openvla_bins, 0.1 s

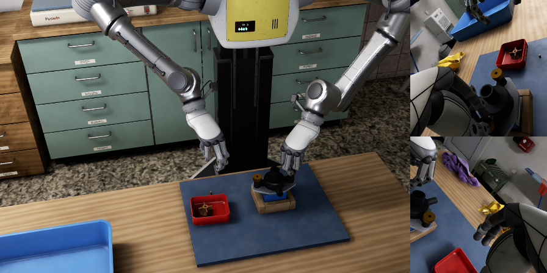R 22 62 1364, 4 80 59, 51 50 -71, 59, tips 12 13 134, 26 88 135, 7 89 135, -11 43 71. L 253 91 1411, 3 81 59, 66 -46 59, 5, tips 17 -38 134, 25 -59 134, 6 -61 134, -11 -43 71. Base. Camera 1061, -3 -80 -59

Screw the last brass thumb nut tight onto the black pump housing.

128 128 128 128 128 128 146 128 128 128 128 128 128 128 128 128 128 128 128 128 128 128 130 165 157 22 128 128 128 128 128 128 128 128 128 128 128 128 128 128 128
